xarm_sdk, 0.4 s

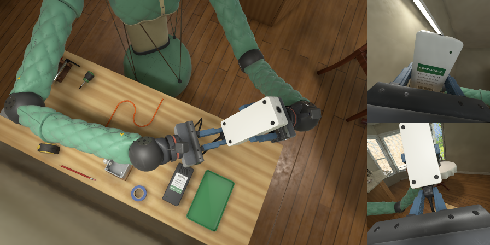R 867 9 390, 9 98 -17, 100 -9 0, 23. L 872 69 468, -8 -89 45, -100 9 0, 70. Camera 967 -141 1041, -26 10 -96, 34 94 0
right.set_servo_cartesian([867.3, 8.5, 390.5, 178.9, -80.4, 85.9])
right.set_gripper_position(177)
left.set_servo_cartesian([872.4, 69.2, 468.4, -0.2, -63.1, 84.9])
left.set_gripper_position(540)

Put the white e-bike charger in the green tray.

right.set_servo_cartesian([867.3, 8.7, 390.4, 176.2, -80.4, 89.2])
right.set_gripper_position(378)
left.set_servo_cartesian([872.8, 70.0, 470.1, 0.2, -62.7, 84.5])
left.set_gripper_position(462)
